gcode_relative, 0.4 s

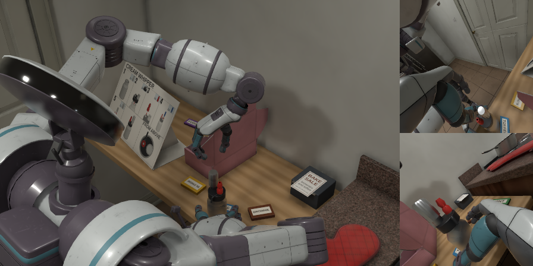R 583 105 67, 73 57 -38, 61 -79 -1, 105, tips 22 -5 154, 30 121 155, 6 120 154. L 591 127 317, 1 1 -100, 87 -48 1, 44, tips 21 -26 153, 34 -90 154, 9 -90 154. Base. Camera -280 -701 1299, 56 57 -60, 69 -72 -3

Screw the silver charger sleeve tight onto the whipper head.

T1 G91 G1 X-7.0 Y-2.1 Z4.0 A0.0 B0.0 C0.0 S108.2
T2 G91 G1 X0.3 Y0.3 Z13.0 A0.0 B0.0 C0.0 S44.4
